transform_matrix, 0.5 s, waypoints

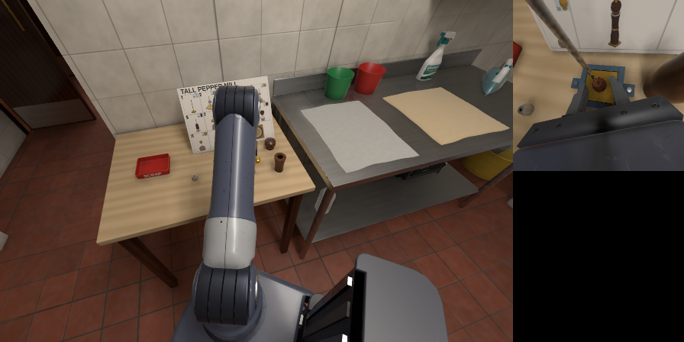R 346 -545 34, 61 -35 -71, -50 -87 0, 42. Camera -32 78 745, 23 -62 -75, -93 -35 0
matrix: 0.611 -0.501 0.613 0.346 -0.353 -0.866 -0.355 -0.545 0.708 0.001 -0.706 0.034; gripper: 0.042

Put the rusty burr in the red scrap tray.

matrix: 0.611 -0.502 0.612 0.353 -0.355 -0.865 -0.355 -0.550 0.707 -0.001 -0.707 0.030
